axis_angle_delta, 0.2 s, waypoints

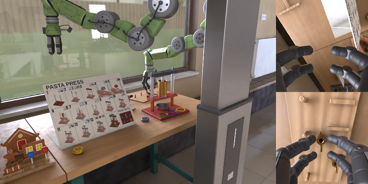R 610 -185 59, 0 1 -100, -96 -27 0, 19, tips 18 -18 147, 18 18 147, -18 18 147, -18 -18 147. L 532 510 383, -1 2 -100, -91 42 1, 29, tips 19 23 131, 18 -23 131, -18 -23 131, -18 23 130. Base. Camera -600 879 509, 75 -59 -28, -62 -78 -2

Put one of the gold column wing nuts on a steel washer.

right position: 0.0 0.0 -1.1; rotation: 0.39 -0.88 -0.28 0.1; gripper: 1.0; thumb: 0.0 0.7 -0.2; index: 0.0 -1.0 -0.3; middle: 0.0 -1.0 -0.3; ring: 0.0 1.0 -0.3
left position: 0.0 0.0 0.0; rotation: -0.29 0.96 0.01 0.1; gripper: 3.0; index: 0.0 0.0 0.0; middle: 0.0 0.1 0.0; ring: 0.0 0.0 0.0
base: 0.0 0.0 0.0
